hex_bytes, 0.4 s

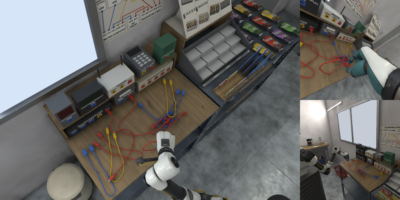R 91 960 345, 3 96 27, 1 -27 96, 1, tips 16 35 124, 17 57 126, 7 45 62, -10 43 56, -22 42 51. Base. Camera 1967, 4 86 51, 100 -5 0

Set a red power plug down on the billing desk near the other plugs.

95A674BEE9D35C26D1FFF80C8437D880D7BF7CD800800800800800800800800800800800800
